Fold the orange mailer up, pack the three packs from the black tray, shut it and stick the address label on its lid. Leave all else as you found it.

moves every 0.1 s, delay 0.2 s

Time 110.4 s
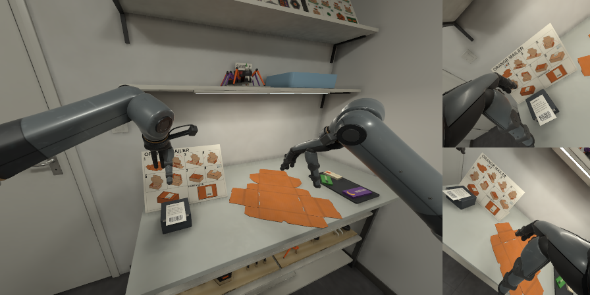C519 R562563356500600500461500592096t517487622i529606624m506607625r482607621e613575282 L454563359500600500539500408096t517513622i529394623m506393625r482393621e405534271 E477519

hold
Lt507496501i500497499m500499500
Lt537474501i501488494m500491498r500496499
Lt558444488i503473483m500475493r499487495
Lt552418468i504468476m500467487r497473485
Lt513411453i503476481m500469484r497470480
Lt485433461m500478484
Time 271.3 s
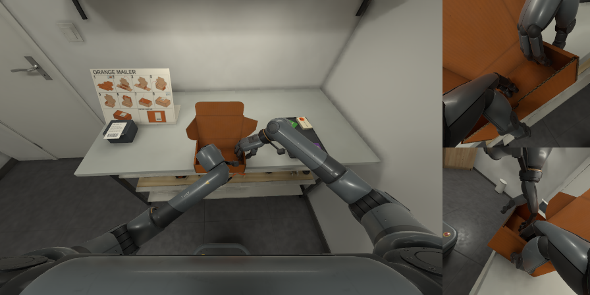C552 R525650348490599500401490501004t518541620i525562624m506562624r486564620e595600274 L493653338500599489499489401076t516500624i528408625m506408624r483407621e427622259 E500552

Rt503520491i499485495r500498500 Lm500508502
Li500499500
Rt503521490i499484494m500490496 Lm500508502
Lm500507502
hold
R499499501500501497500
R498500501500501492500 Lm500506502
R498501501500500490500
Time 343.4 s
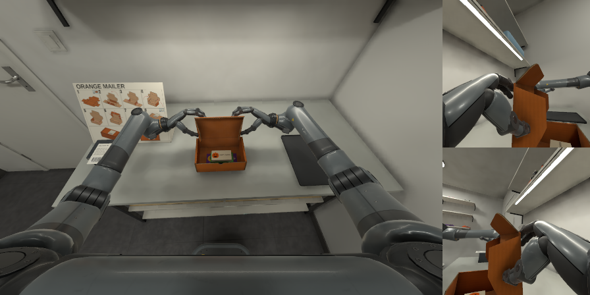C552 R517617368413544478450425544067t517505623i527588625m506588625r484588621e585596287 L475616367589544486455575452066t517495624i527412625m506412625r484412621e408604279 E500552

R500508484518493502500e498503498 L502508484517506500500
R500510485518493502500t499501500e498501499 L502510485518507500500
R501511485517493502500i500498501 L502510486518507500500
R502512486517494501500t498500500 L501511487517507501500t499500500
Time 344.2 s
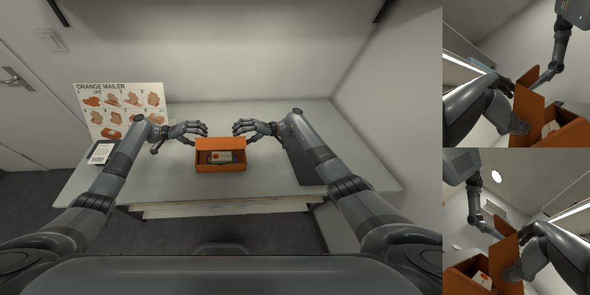C552 R518624355415550487451414491066t518506624i527590625m506588625r484588621e584600284 L475624354586550494450586505065t518494624i527411625m506412625r484412621e410607276 E500552

Rt500507500 Lt499501500
hold
R500500499499500500500i500497500m500498500r500499500 L499501500500500500500
R506503495493502497500 L495503495493498503500t499500500
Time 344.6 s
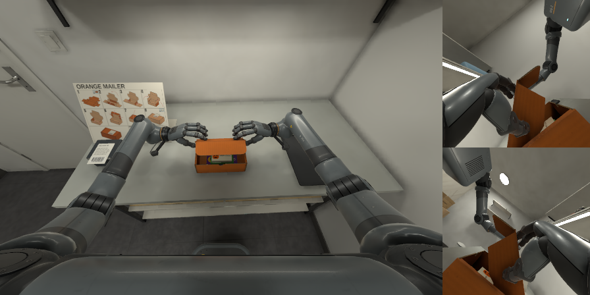C552 R519625354415551487451414486064t518507624i527589625m506587625r484584621e584600284 L475625353586551495450586510066t517494624i527411625m506412625r484412621e410607276 E500552

R512506490486505493500t499503500i500498500m500499500r500499500 L491506490485496506500
R513509487482507490500i500498500m500499500r500498500 L491509488481495508500
R511511488482506490500m500499500r500497500 L493510489481494508500i500502500
R507513491488505493500t499494500i500499500m500503500r500505500e516498486 L495513491488495506500t501500500
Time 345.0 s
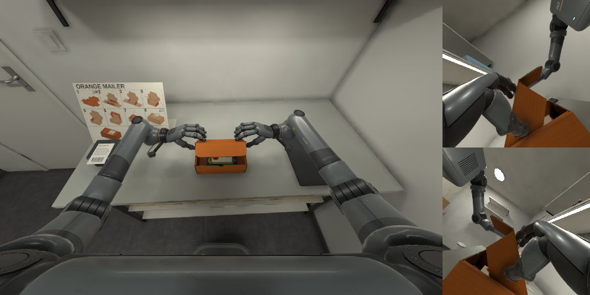C552 R521627352417554484446416497059t518511624i527588625m506585625r484584621e588601280 L473626350584554491446584498067t516495623i527411625m506412625r484412621e407608272 E500552

R503514493496505495500m500504500e512499488 L497514493496496505500
R501510496501503497500e505501492 L499510497500498503500
Li500504500
L500501500501500500500
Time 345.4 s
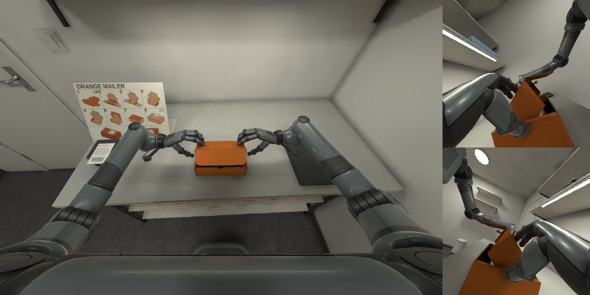C552 R525632348422560481437424517064t517507624i527589625m506587625r484586621e595601274 L471632346579560487438576479067t517495623i527410625m506412625r484412621e402608266 E500552

hold
hold
R500505499505500500500i500498500 L500505498505500500500
R500513497514500500500 L500513496513500501500i500504501
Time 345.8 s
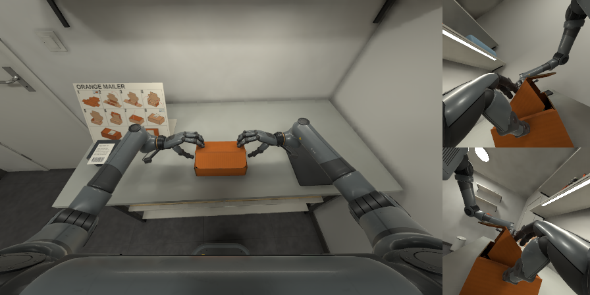C552 R525634347423561482437424517067t516505624i527589625m506588625r484588621e595601273 L471633346578561488438576479067t517495623i527411624m506412625r484412621e402608266 E500552

R500508498508500500500 L500508497508500501500
R500493501491500500500 L500494501492500500500
R500484504481500499500 L500485505481500499500
R500483506478500499500 L500484506478500499500
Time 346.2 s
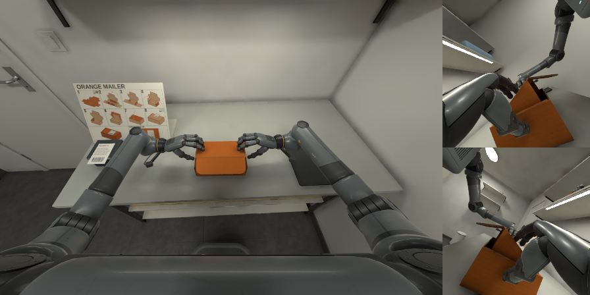C552 R525637347423562489437423508067t516505624i527588625m506588625r484588621e594603271 L471636346578562494438577487066t517495623i527412625m506412625r484412621e403610264 E500552

R499484508478500499500i500501500 L500484507478500499500
R499484509478500499500e499488515 L500484509478500499500
R500484514478500499500e497487518 L499483514478500499500i500499499
R500483519478500499500e493488520 L499482519478500499500i500498499
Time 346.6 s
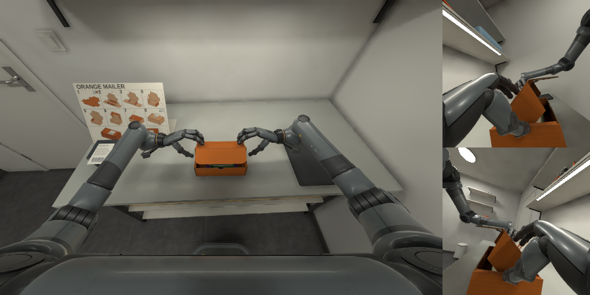C552 R525630348423557470436430532066t516505624i527587625m506588625r484588621e595599275 L471629347579557476438570464065t517495623i527414625m506412625r484412621e402607268 E500552

R499487515484500499500e493491516 L500487516484500499500
R499494507 L500494507i500498500
R500498500499500500500
R500499498
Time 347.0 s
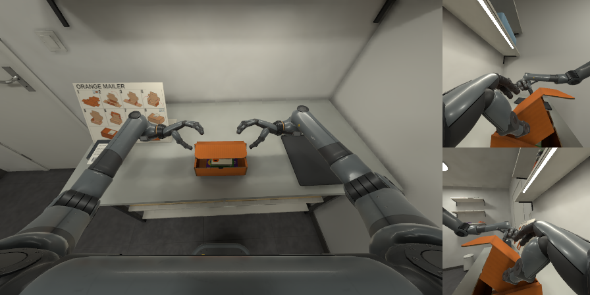C552 R525622354424546454435444551067t516505624i527588625m506588625r484588621e592594283 L470622353579546459439556444066t517495623i527413624m506412625r484412621e403602276 E500552

L500500499500500500500
hold
R500501501
hold
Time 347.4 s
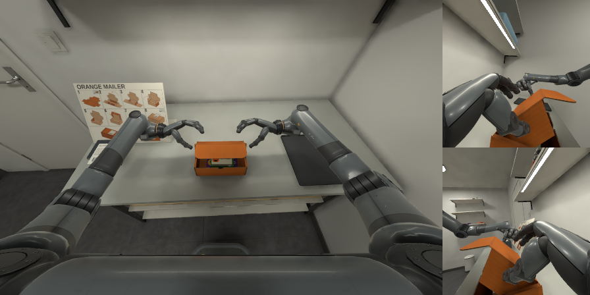C552 R524622355424545453435444552067t516505624i527588625m506588625r484588621e592594284 L470621354579546459439556444066t517495623i527412625m506412625r484412621e403602277 E500552

R500500500
hold
hold
R500500502t500498500m500499500r500499500 L498498500i500501500r500501500
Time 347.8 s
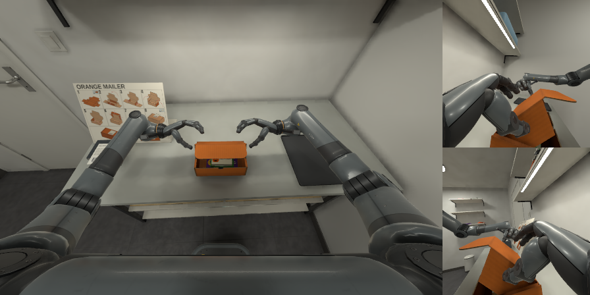C552 R524622355424545453435444552067t516505624i527588625m506588625r484588621e592594284 L470622354579545459439556444066t517495623i527412625m506412625r484412621e403602276 E500552

R502496510503500498500t500499500 L488490499503499502500
R504491517507499496500t501505500i500497500m500498500r500496500 L480481498507498505500t500497500i500503500m500503500r500502500e480489492
R503492518511498493500t500500499i500499500m500498500r500498500 L487478497513497509500t500494500i500503500m500502500r500502500
R500497515514497490500t500505500i500496500m500495500r500495500 L498478496518495513500t500497500m500502500
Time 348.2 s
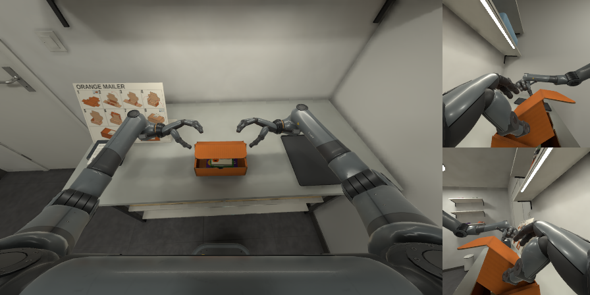C552 R525622357425547454434444551067t516504624i527588625m506588625r484587621e591593285 L468620353579547460439556444066t517495623i527412625m506412625r484412621e401601275 E500552

R499500511516497489500i500496500m500495500r500495500 L505480495520495515500t500496500i500503500m500501500r500504500
R500500509516497489500t500507500i499493500m500495500 L508481494520495516500t500489500i499507500m500504500r501506500
R499501509516497490500t500509500i500496500m500495500r500495500 L510483494520494515500t500496500i500504500m500505500r500504500
R498502508516497490500t500505500i500495500m500495500r500495500 L510485493521494515500t500496500i500505500m500505500r500505500
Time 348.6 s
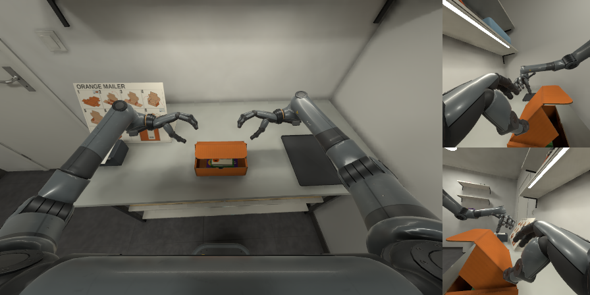C552 R526621363432562461426444539061t517507624i527585625m506585625r484584621e589588291 L465612353572565476433557453060t517491623i527415625m506414625r484414621e392596269 E500552

R498503507516496489500t500503500i500495500m500495500r500495500 L510488492520494515500t500501500i500501500m500502500
R498504506516497489500t500505500i499493500m500495500r500495500e506492501 L511491491517493514500t500494500i500504500
R498504505514497490500t500509500m500495500r500495500 L512493491510487509500t499500500i500501500m500502500
R499505504513497491500t500504500i499494500m500495500r500495500 L512494491504482503500t500496500i500503500
